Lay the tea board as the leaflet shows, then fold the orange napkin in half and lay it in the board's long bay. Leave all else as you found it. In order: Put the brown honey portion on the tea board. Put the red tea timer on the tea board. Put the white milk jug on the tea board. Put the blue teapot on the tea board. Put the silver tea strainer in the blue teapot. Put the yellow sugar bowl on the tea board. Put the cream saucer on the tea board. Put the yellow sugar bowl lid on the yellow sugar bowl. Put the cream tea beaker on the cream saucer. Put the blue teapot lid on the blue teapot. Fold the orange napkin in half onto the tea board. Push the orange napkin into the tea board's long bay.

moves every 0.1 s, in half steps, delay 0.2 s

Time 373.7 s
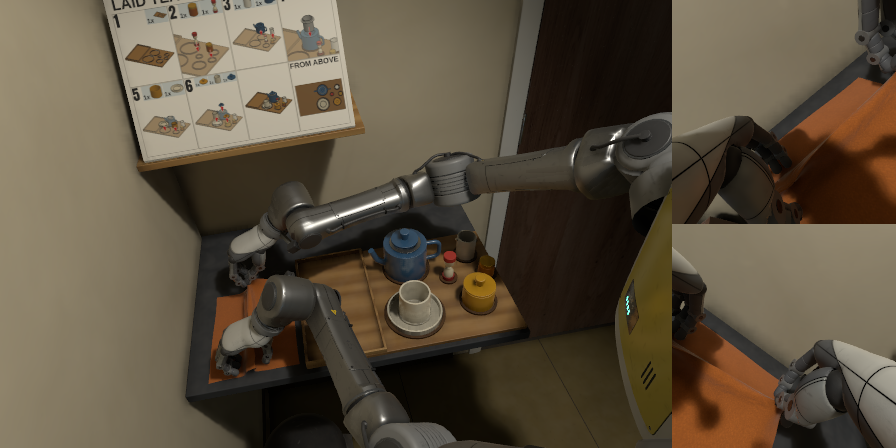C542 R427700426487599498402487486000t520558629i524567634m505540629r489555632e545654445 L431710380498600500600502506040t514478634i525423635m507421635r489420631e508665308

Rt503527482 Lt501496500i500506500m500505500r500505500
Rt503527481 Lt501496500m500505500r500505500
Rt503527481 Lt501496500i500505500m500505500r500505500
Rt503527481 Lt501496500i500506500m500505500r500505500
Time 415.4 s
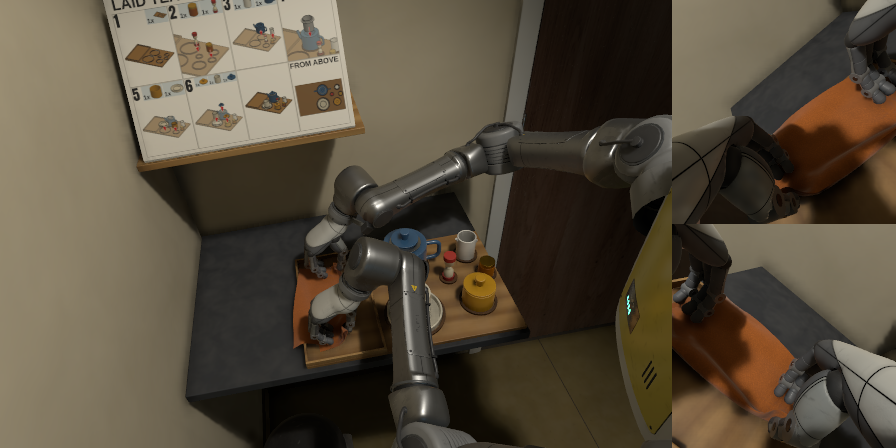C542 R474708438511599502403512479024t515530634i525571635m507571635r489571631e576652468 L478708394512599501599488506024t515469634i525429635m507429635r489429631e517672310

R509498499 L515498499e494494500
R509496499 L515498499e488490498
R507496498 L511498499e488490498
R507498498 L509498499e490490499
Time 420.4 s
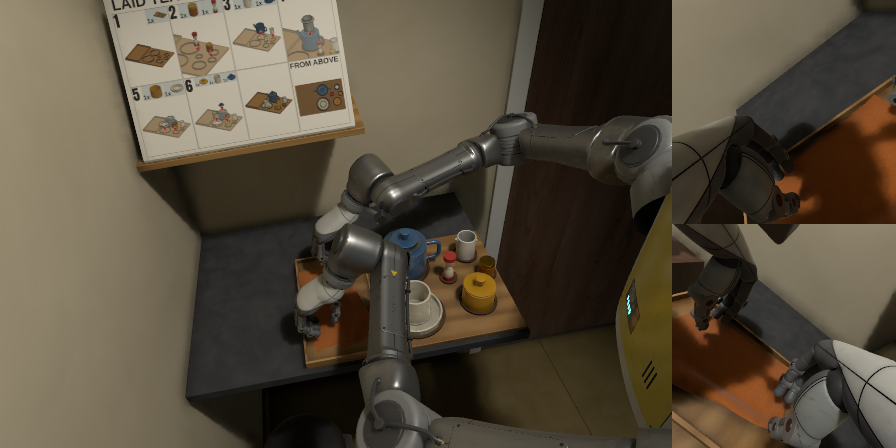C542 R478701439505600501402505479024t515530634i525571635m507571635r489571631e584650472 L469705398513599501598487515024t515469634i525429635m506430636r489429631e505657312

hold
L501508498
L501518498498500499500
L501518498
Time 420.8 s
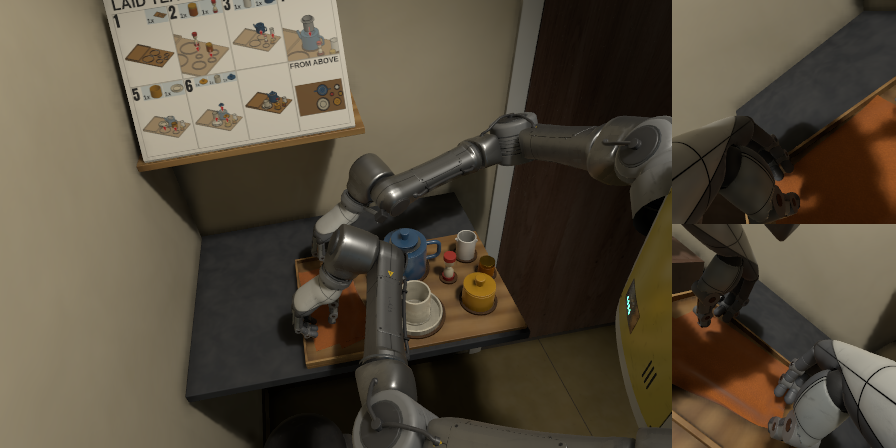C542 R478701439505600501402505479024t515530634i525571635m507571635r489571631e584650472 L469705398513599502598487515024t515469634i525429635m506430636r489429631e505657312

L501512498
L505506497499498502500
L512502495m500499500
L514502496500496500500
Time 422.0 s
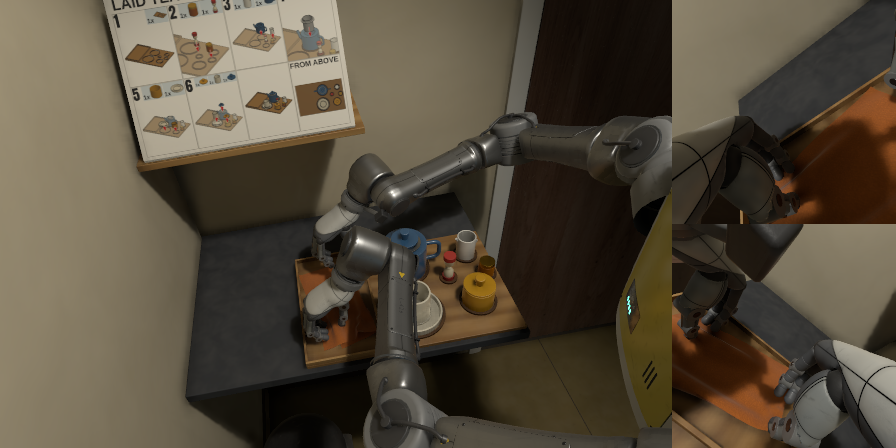C542 R478701439505600501402505479024t515530634i525571635m507571635r489571631e584650472 L474709398512599501597488522023t515469634i525430636m506429635r489429631e509660315

L513502498501496498500
hold
hold
L503502497498500499500i499499501
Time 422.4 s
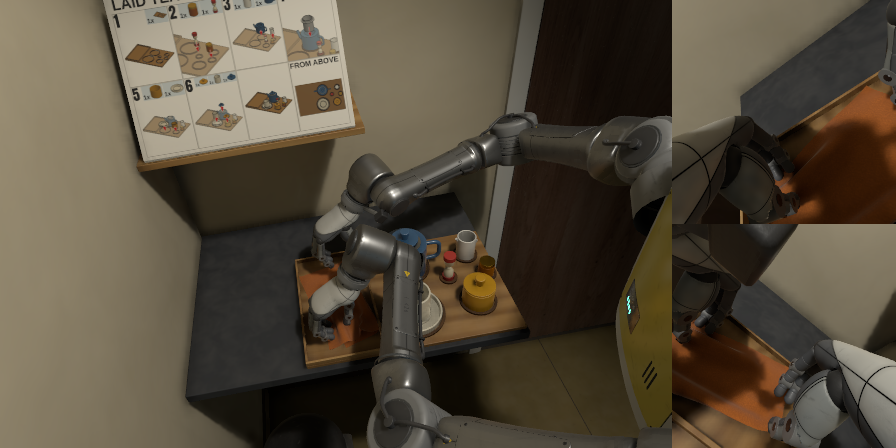C542 R478701439505600501402505479024t515530634i525571635m507571635r489571631e584650472 L477709398513599502596487525024t515469634i525429635m506429635r489429631e509661315

hold
R501498498502498501500
R499498497501494503500 L508502496
R496500499499488502500 L511502497e499496502
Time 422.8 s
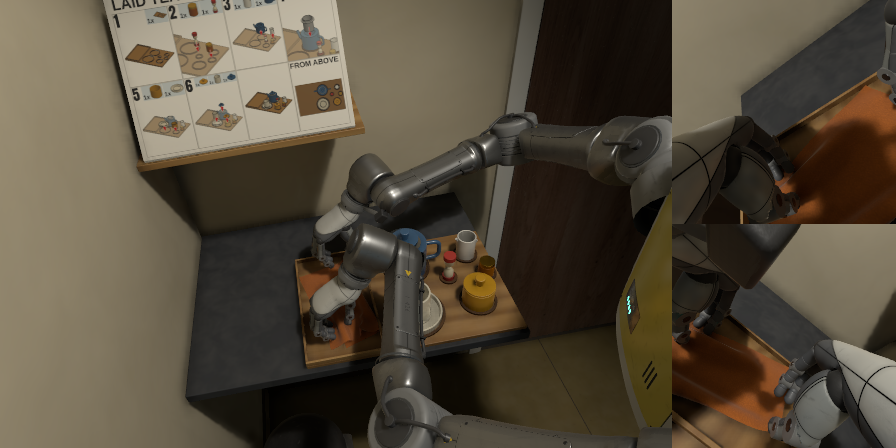C542 R478701439505600501402505479024t515530634i525571635m507571635r489571631e584650472 L477709398512599501596488525023t515469634i524430636m506429635r489429631e510661315

R493502502499482504500 L515502499e497492503
R491500503498480506500 L515502499i501499500e495492503
R493500502498482506500 L513498498e493490502
R496500501499486504500 L513496500501502498500e491486501
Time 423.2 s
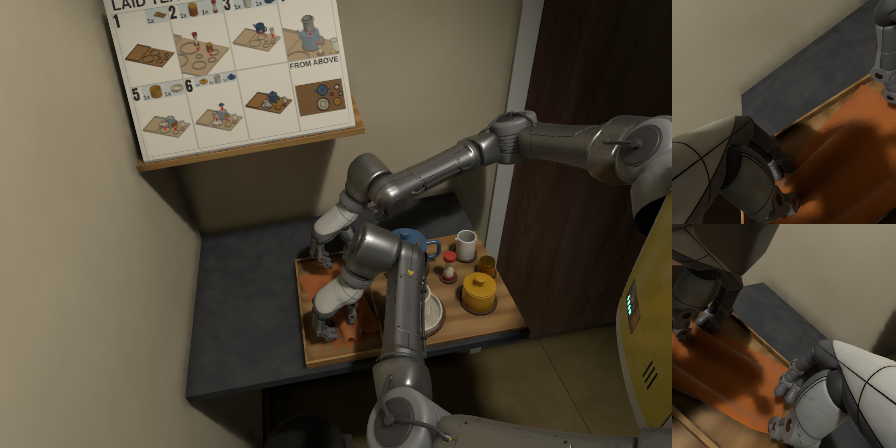C542 R476702440502600501405502469024t515530634i525571635m507571635r489571631e583648473 L479708398512599501596488525024t515469634i524429636m506429635r489429631e509660315

R498498499499492502500 L513496500i500500499e491486501
L513496498500504500500e491486501
L517496499i500501500e493488502
L517496499500502500500e492488504
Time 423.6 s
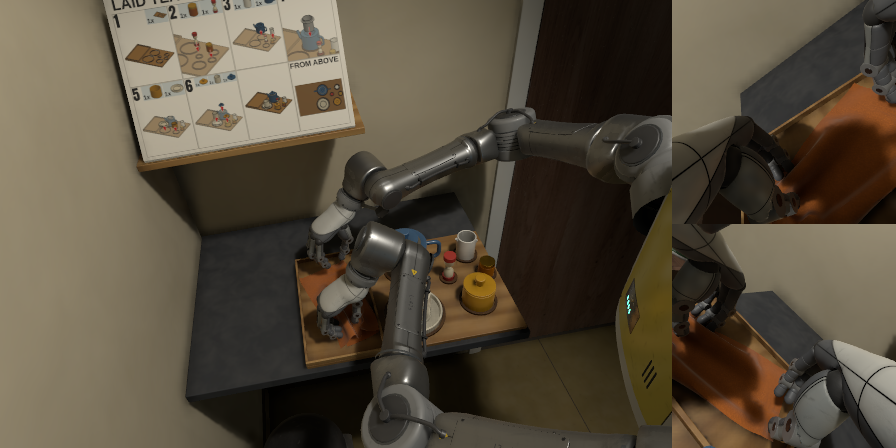C542 R475702440500600500408500461024t515530634i525571635m507571635r489571631e583647473 L482708399513599501596487524024t515469634i525429635m506429635r489429631e507658315

L517498499500502500500e492488504
L517498499500504500500e492486504
L515498499e494486504
L513498500501502498500e494486504
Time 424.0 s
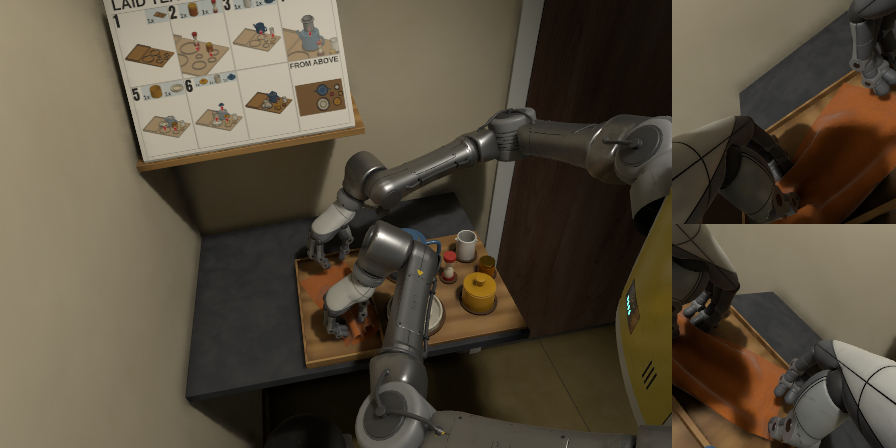C542 R475702440500600500408500461024t515530634i525571635m507571635r489571631e583647473 L485708399512599501597488522024t515469634i525429636m506429635r489429631e505655315

hold
hold
L503498497
hold
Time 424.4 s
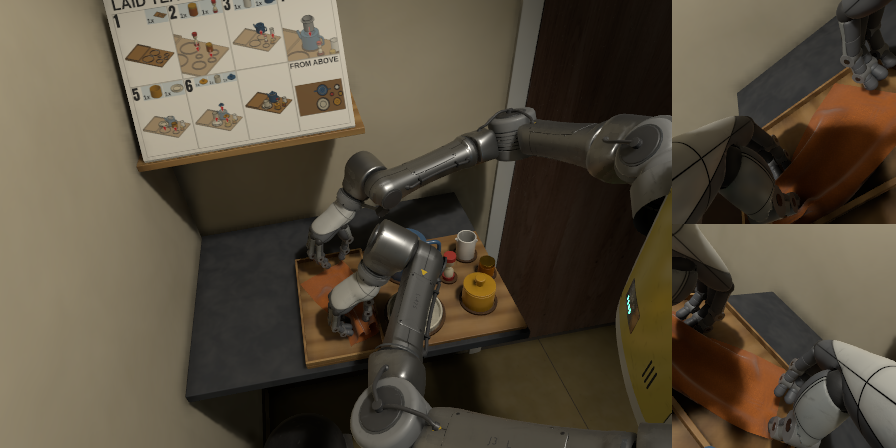C542 R475702440500600500408500461024t515530634i525571635m507571635r489571631e583647473 L487708400513599501597487520024t515469634i525429636m506429635r489429631e504654315

hold
L503500499499500508500
L503504499498500514500
L505504497497500516500
L505504497497500516500
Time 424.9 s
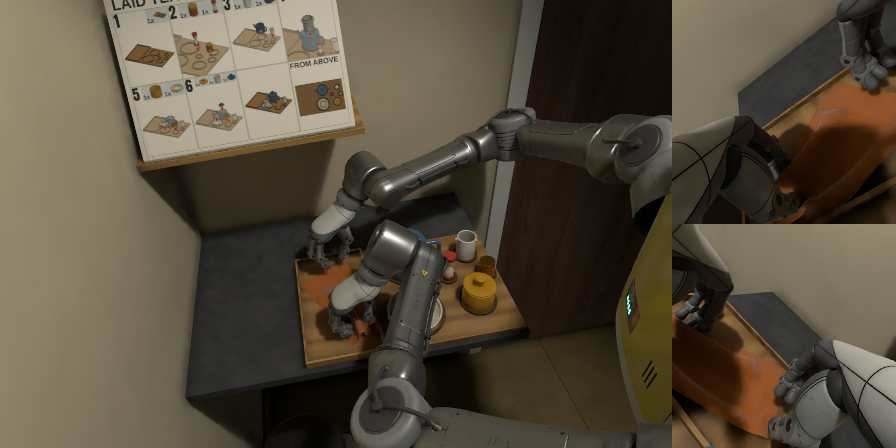C542 R475702440500600500408500461024t515530634i525571635m507571635r489571631e583647473 L487709400510600500597491520024t515469634i525429636m506429635r489429631e505654315

L503504497498500512500
L501504496498500508500i500499500
L497504497499502504500
L493502496499506502500i500498500
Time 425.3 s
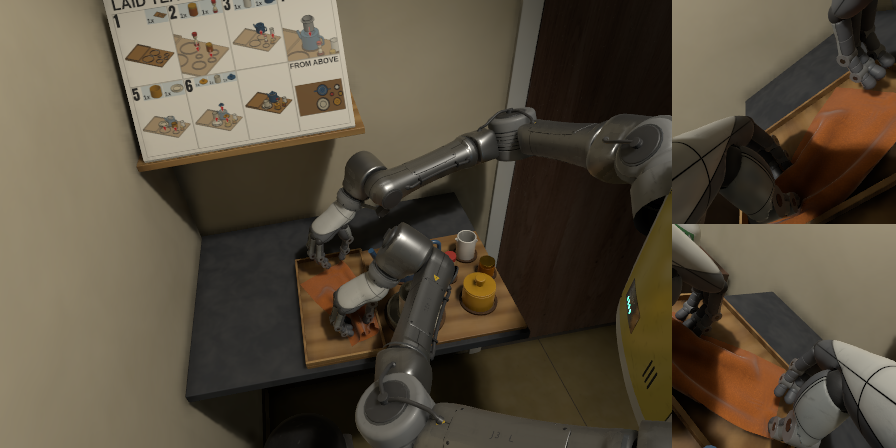C542 R475702440500600500408500461024t515530634i525571635m507571635r489571631e583647473 L487709400499600498598501520023t515469634i525431635m506429635r489429631e506655317

L490504492500508500500
L488504492500508500500i499500500
L485504489500508500500i500501500
L485504489500508500500
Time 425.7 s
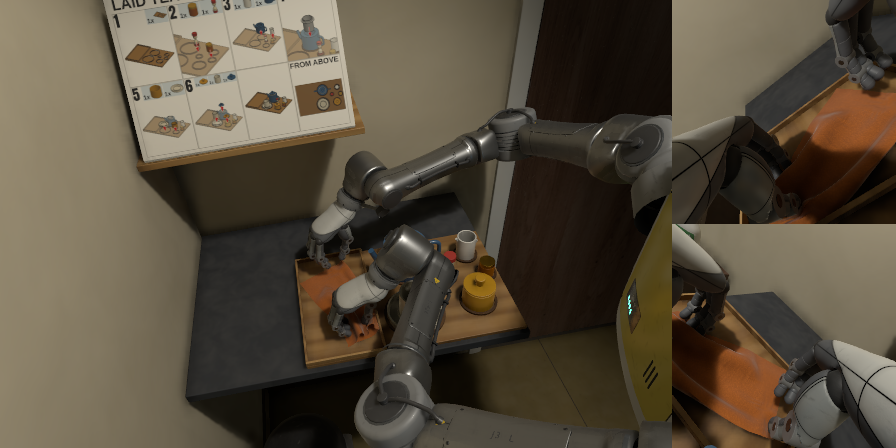C542 R475702440500600500408500461024t515530634i525571635m507571635r489571631e583647473 L485709399498600498599502516025t515470634i525429635m506429635r489429631e504654315

L486502491500508500500
L486502491499508502500
L486502491499508502500i500499500
L486504491500508500500t500498500
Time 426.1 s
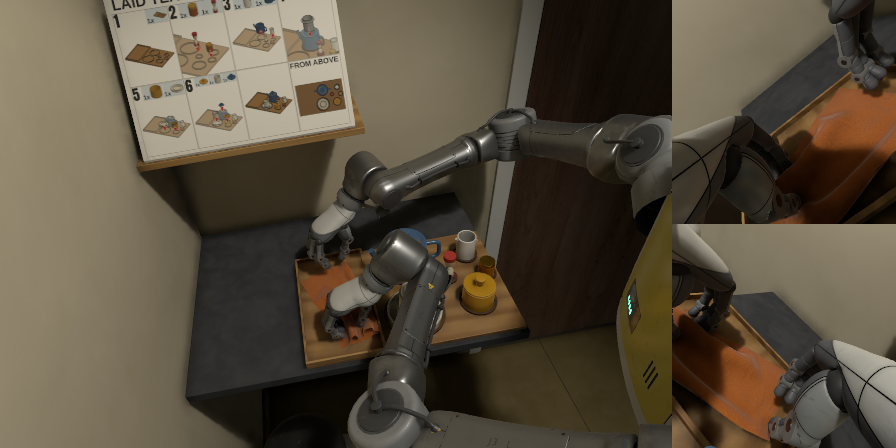C542 R475702440500600500408500461024t515530634i525571635m507571635r489571631e583647473 L482709398499600498599502510024t515470634i525430635m506429635r489429631e502653312

L488504492500508500500
L490502492500506500500e492490493
L494504494
hold
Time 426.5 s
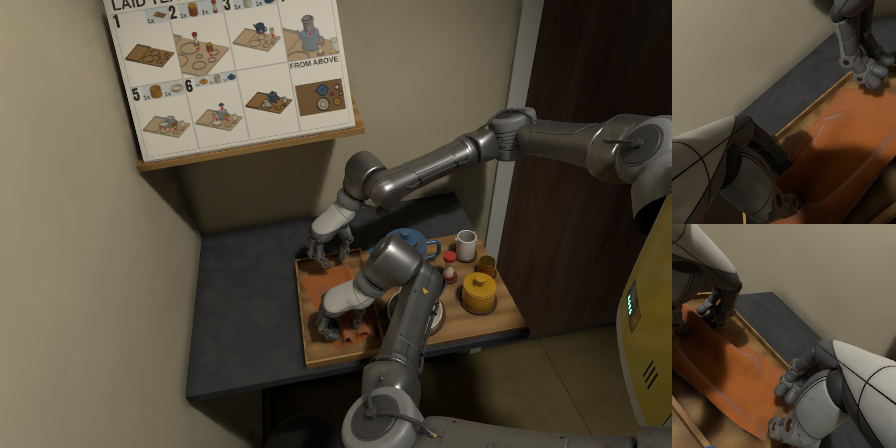C542 R475702440500600500408500461024t515530634i525571635m507571635r489571631e583647473 L480709397498600498600502505024t515470634i525429635m506429635r489429631e500651310

Lt500498500
hold
Lt500501500i500498500m500498500r500498500
L499502497t500502500m500497500r500497500
L497502497499498502500t500501500i500499500m500499500r500499500
L495502496499494502500t499504500i500496500m500496500r500496500
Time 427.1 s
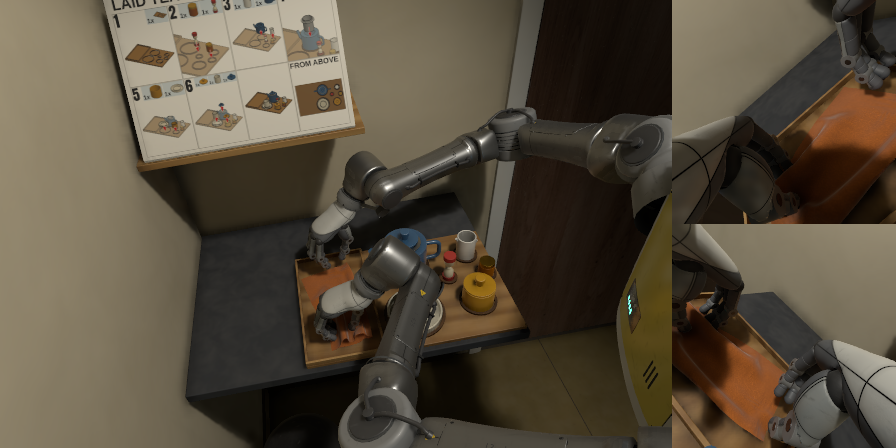C542 R475702440500600500408500461024t515530634i525571635m507571635r489571631e583647473 L479709397499600498600501504025t515470634i525428635m506428635r489428631e500651309

L496502494500494500500t500502500i500499500m500499500r500499500
L496502494500494500500t499505500i500496500m500496500r500496500
L495502496500494500500t500503500i500499500m500499500r500499500
L497502497502494501500t499505500i500496500m500496500r500496500
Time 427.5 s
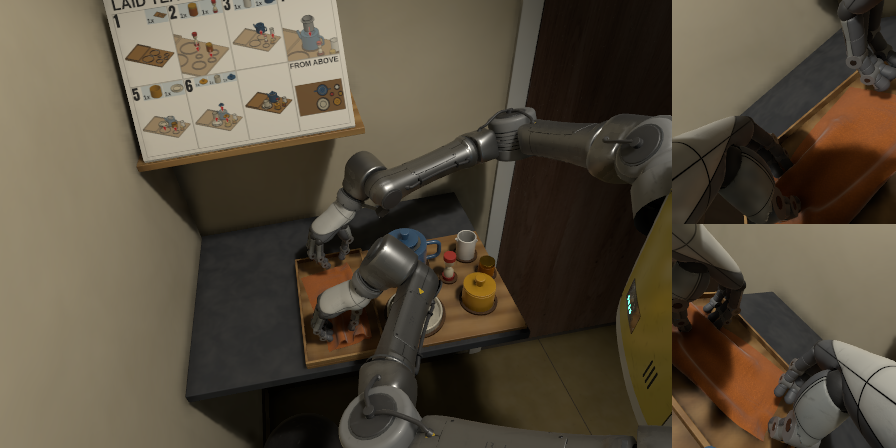C542 R475702440500600500408500461024t515530634i525571635m507571635r489571631e583647473 L478709396498600498600502507032t515474634i525426635m507425635r489425631e500651310

L497502495502494501500t500503500i500499500m500499500r500499500
L496502494499494502500t499506500i500496500m500496500r500495500
L495502496499494502500t499503500i500498500m500498500r500498500
L495502496500492500500t499506500i500495500m500495500r500495500
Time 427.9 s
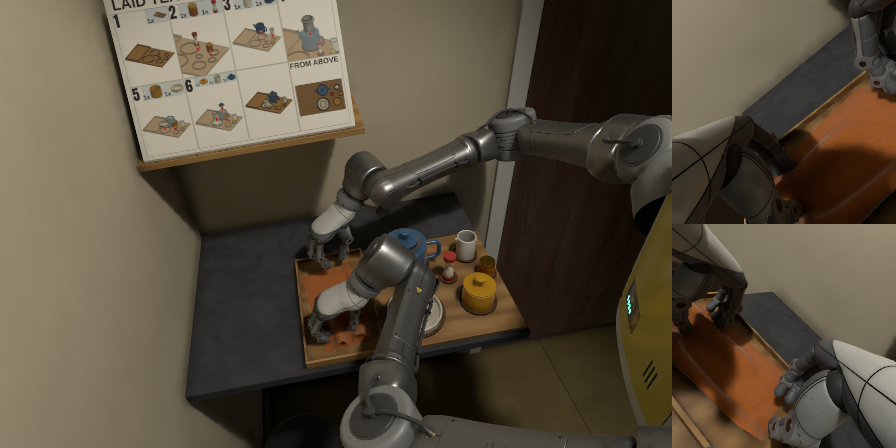C542 R475702440500600500408500461024t515530634i525571635m507571635r489571631e583647473 L477709396498600498599502512039t514478634i525423635m507422635r489422631e501651311

L496502494500494500500t499508500i500494500m500494500r500494500
L497502495500496500500
Lt499506500i500497500
L503502497500498500500
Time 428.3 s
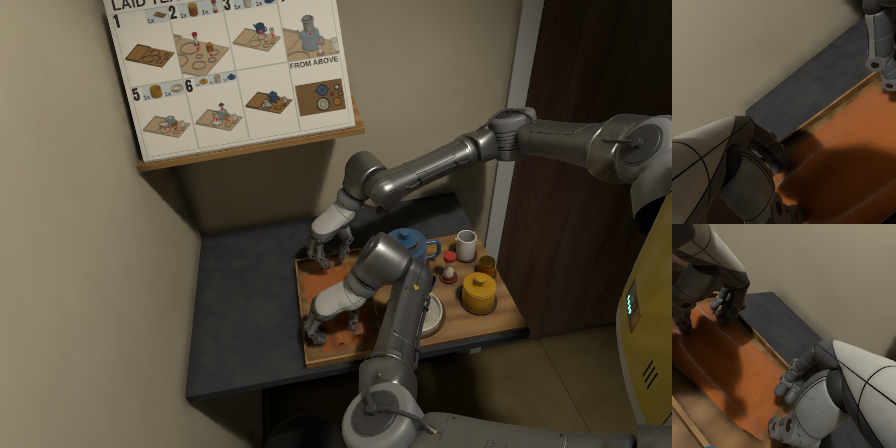C542 R475702440500600500408500461024t515530634i525571635m507571635r489571631e583647473 L475709396498600498599502516052t513484634i525416635m507416635r489416631e501652312

hold
Lt500502500
Lt500501500
Lt500500499
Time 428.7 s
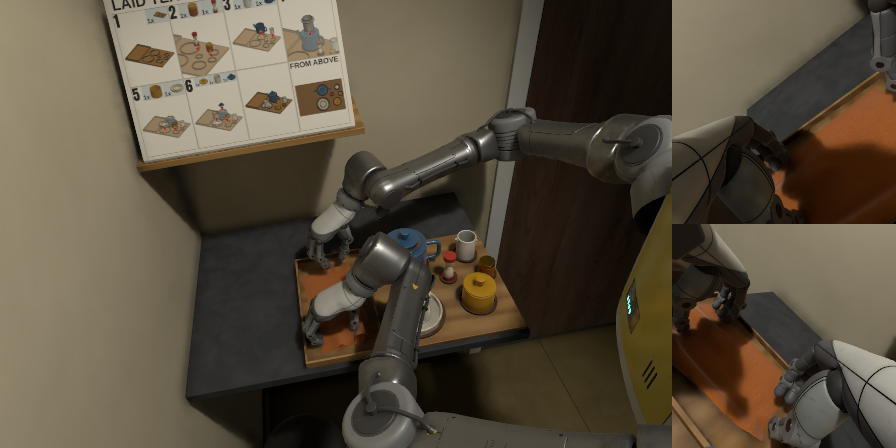C542 R475702440500600500408500461024t515530634i525571635m507571635r489571631e583647473 L475709396499600498598502517056t513487633i525415635m507415635r488414631e501652312

Lt500499500
L503500499
L501494496
L499486496501500498500t500498500i500502500m500502500r500502500
L499480496501500496500t501495500i500505500m500505500r500505500
L498476493501498496500t501491500i500508500m500509500r500508500
L497478491502498494500t502489501i500510500m500510500r500510500
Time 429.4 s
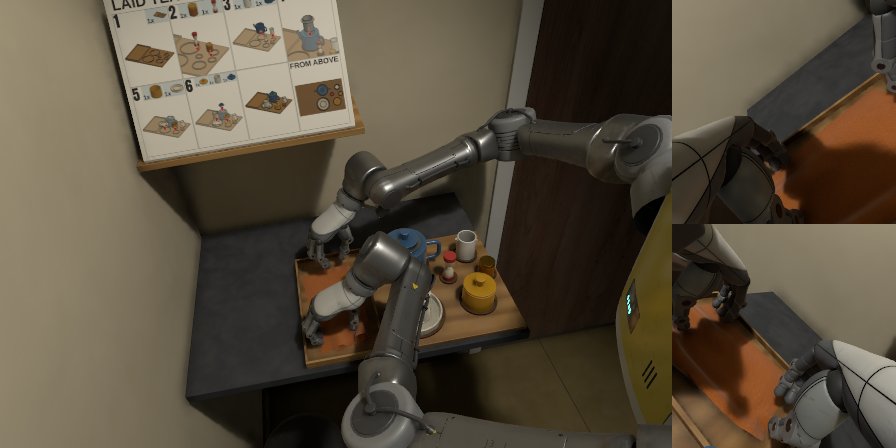C542 R475702440500600500408500461024t515530634i525571635m507571635r489571631e583647473 L475708395500600498598501517054t513485634i525416635m507416635r489415631e501651311

L497482491502498492500t502489501i500511500m500511500r500511500
L495488490501498490500t502490500i500511500m500511500r500511500
L495492490501498490500t502490500i500511500m500511500r500511500
L495496488503498490500t502490500i500505500m500505500r500505500
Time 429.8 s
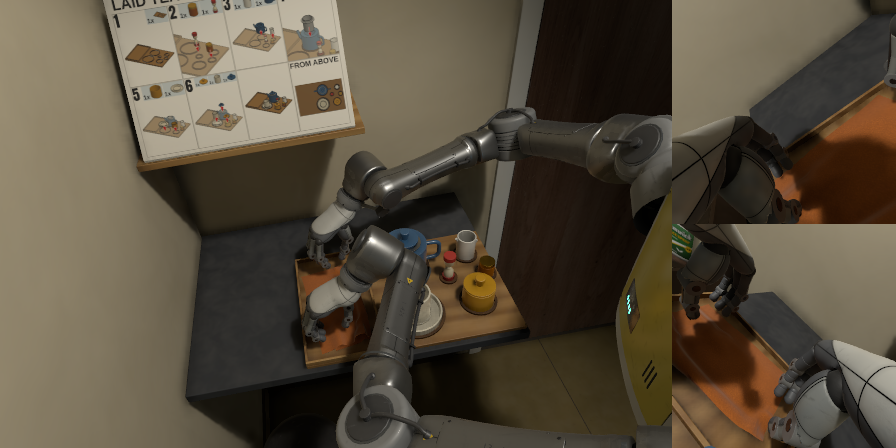C542 R475702440500600500408500461024t515530634i525571635m507571635r489571631e583647473 L474704394505600499598496519029t515473635i525428636m507428636r489427631e499650309

L495500488503496490500t501494500i500505500m500505500r500505500e494494494
L494500487501496490500t501486495i498510497m500506498r500503500
L495500490501498490500t500499500i500502500m500502500r500501500
L495500490502498492500t500498499i500502499m500501499r500501500
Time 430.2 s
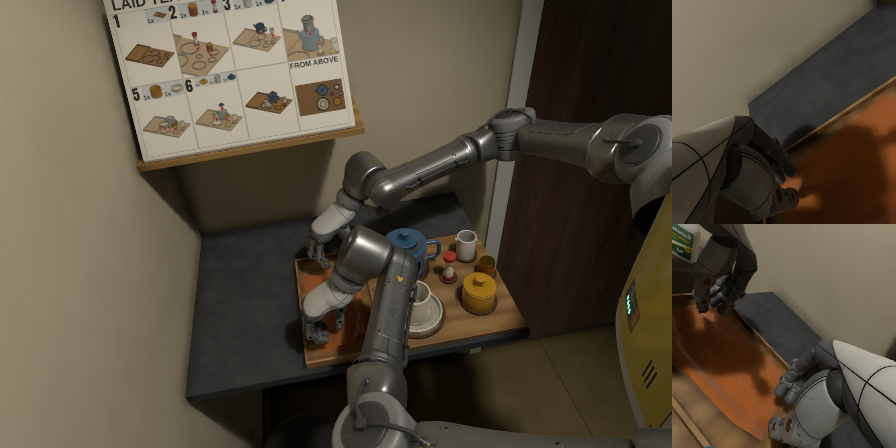C542 R475702440500600500408500461024t515530634i525571635m507571635r489571631e583647473 L473704392512599501597488521010t516463634i525437636m507437636r489436631e498649307

L495500488502498492500t501487495i499507497m500504498
L497500491502498492500t499503501i500498500m500499500
L498500493502498494500t499501501i500499501m500500501
L500500494501500496500t499504502i500498501m500498501
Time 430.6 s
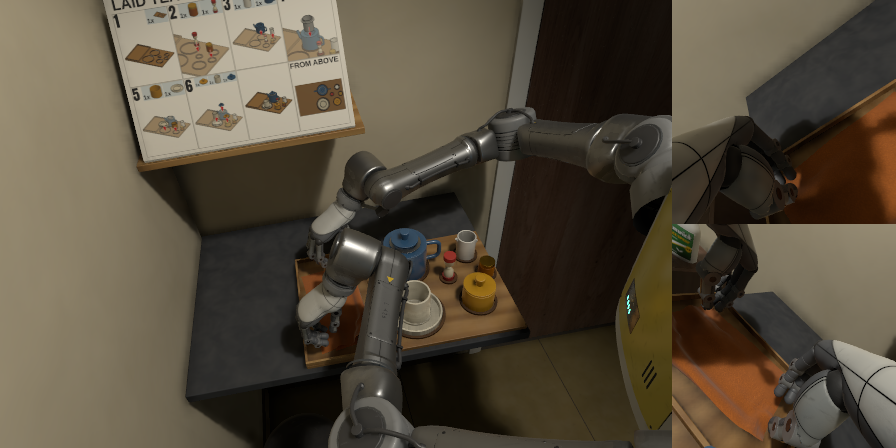C542 R475702440500600500408500461024t515530634i525571635m507571635r489571631e583647473 L472704390519598502596481522000t518454631i524443633m507441634r489437631e497650305

L500500494501500498500t500491497i499505498m500502499
Lt499503501i501498501m500499500
Li501497501m500498501
Lt499506502
